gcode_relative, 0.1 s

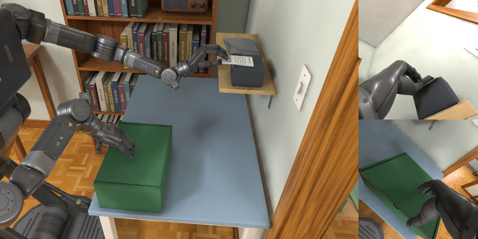R 389 -37 924, -8 7 -99, 97 22 -7, 90, tips 15 -5 124, 21 99 125, 4 99 125, -13 100 122, -28 99 105. L 755 261 1138, 100 -2 -5, -6 0 -100, 0, tips 15 -43 124, 21 -54 125, 4 -54 125, -13 -52 121, -28 -52 109. Base. Camera 653 -725 1623, -5 78 -62, 100 8 1

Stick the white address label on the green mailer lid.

T1 G91 G1 X0.0 Y0.0 Z0.0 A0.0 B0.0 C0.0 S89.8
T2 G91 G1 X-1.5 Y0.5 Z0.7
